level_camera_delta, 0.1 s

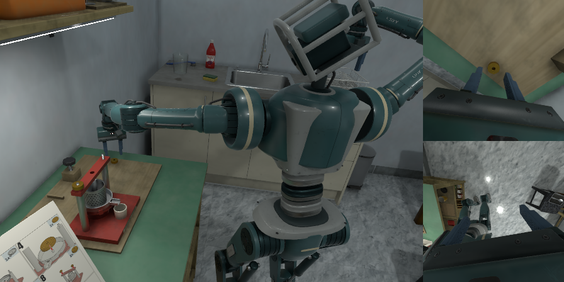R 543 242 1100, 0 100 0, 97 0 25, 110. L -369 671 1038, 0 100 0, -91 0 -41, 48. Base. Camera 1533, 4 49 87, 100 -8 0

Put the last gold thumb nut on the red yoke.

L500504500 B500500500
